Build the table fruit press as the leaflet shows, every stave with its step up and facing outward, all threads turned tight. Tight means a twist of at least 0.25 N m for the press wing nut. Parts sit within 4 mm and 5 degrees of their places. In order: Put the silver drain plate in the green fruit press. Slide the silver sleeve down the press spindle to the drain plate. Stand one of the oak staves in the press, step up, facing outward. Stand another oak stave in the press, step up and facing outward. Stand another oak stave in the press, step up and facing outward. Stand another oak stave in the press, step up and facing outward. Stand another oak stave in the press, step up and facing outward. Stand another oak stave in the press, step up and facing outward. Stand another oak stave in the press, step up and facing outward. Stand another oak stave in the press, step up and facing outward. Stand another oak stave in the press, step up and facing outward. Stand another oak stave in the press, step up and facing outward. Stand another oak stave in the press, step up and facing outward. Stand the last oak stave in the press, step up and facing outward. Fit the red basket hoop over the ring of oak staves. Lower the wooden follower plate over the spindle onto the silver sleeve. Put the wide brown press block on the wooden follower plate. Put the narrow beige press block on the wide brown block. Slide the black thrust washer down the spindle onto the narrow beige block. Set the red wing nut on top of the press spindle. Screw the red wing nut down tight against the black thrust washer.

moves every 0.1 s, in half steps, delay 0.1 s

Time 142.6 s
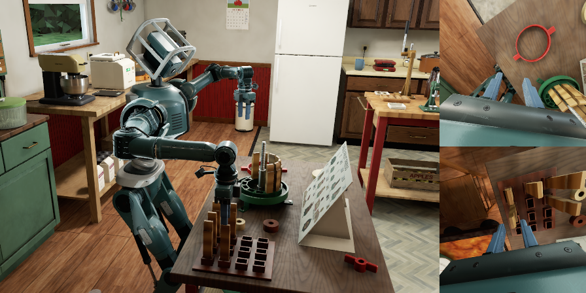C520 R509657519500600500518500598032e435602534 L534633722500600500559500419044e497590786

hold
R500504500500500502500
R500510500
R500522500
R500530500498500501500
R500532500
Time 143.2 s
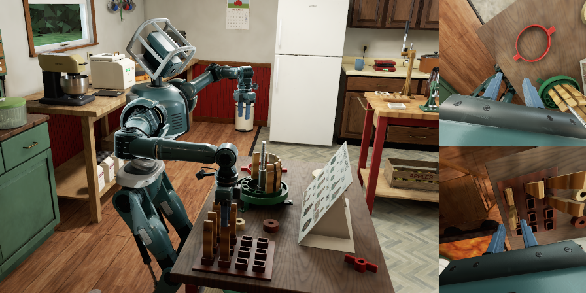C520 R509660519499600500518500598032e435603534 L534633722500600500559500419044e497590786

R500528500
R498520500
R498512500500502500468
R500506500
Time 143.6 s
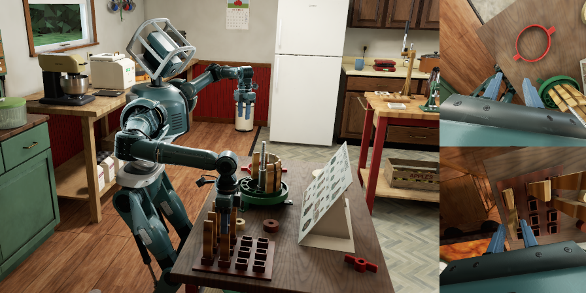C520 R509666519499600499518501598032e436603534 L534633722500600500559500419044e497590786

hold
hold
hold
hold
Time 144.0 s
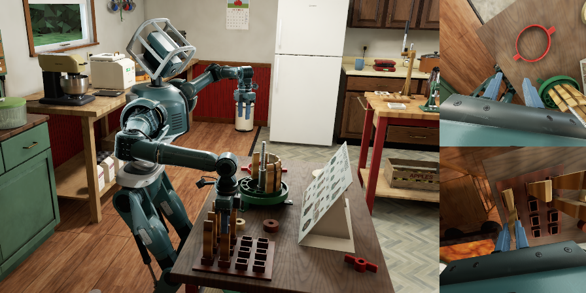C520 R509667519499600499519501598011e436604534 L534633722500600500559500419044e497590786

R500498500
R500486500
R500468500
R501444504500498500500
R501424511500496500500
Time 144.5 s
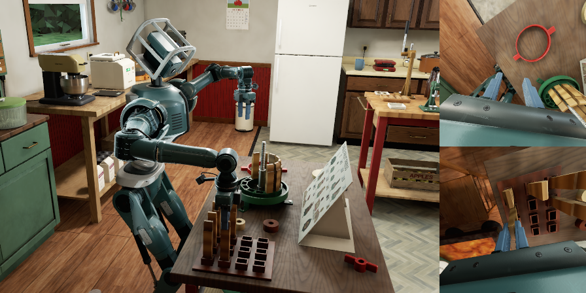C520 R509662519499600499519501598011e435603534 L534633722500600500559500419044e497590786

R505412530500492498500
R510410550500488498500e503476503
R513410565500486498500e509470504
R514412576501482496500
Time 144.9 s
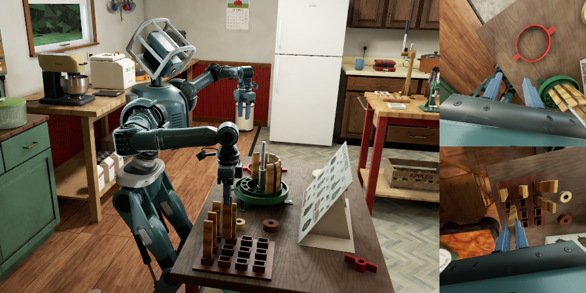C520 R510643527500600499512501599011e435600534 L534633722500600500559500419044e497590786

R513414580501480496500
R514418582501480496500
R515436588501480496500
R516456599501478496500
